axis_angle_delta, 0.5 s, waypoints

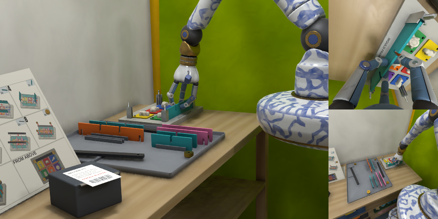R 529 -67 846, 13 6 -99, 99 -6 13, 25, tips 0 4 141, 15 21 144, -25 21 144. Base. Camera -255 1605 1286, 44 -87 -24, -89 -45 -4

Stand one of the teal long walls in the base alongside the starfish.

position: 0.8 -0.2 0.1; rotation: -0.23 -0.97 -0.05 0.1; gripper: 2.7; thumb: 0.0 -0.2 0.0; index: 0.3 0.1 0.0; middle: -0.3 0.1 0.0
base: 0.0 0.0 0.0
